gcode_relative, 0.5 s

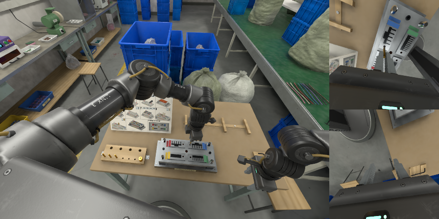R 363 -279 185, 0 0 -100, 100 9 0, 52. L 496 -16 167, 0 0 -100, -94 -33 0, 7. Base. Camera 125 23 800, 63 19 -76, 29 -96 0

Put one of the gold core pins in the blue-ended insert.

T2 G91 G1 X-0.4 Y-2.4 Z-4.8 A0.0 B0.0 C0.0 S0.0
